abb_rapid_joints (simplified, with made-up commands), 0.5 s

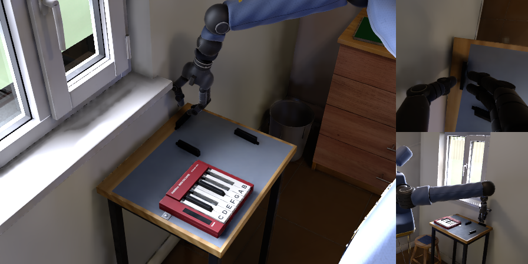R joints 104 35 -113 91 -61 4 -50, 916 -190 73, 23 13 -96, -92 -28 -26, 21, tips 0 -23 176, 15 21 178, -15 21 178. Torso joints 594. Base. Camera -25 773 1098, 52 -56 -65, -72 -69 2
MoveAbsJ [104.2,35.2,-113.1,91.0,-61.1,3.8,-50.4], v10, fine, tool0;
g_MoveTo 21.5;
Set_thumb [0.0,-22.7,176.3];
Set_index [15.2,21.4,178.1];
Set_middle [-15.2,21.2,177.9];
Set_torso [594.3];
Set_base [0.0,0.0,0.0];

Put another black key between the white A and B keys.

MoveAbsJ [102.7,35.5,-113.0,90.0,-59.8,2.0,-48.7], v50, fine, tool0;
g_MoveTo 22.0;
Set_thumb [0.0,-22.8,176.3];
Set_index [15.2,21.8,178.0];
Set_middle [-15.2,21.2,177.8];
Set_base [0.0,-0.1,0.0];
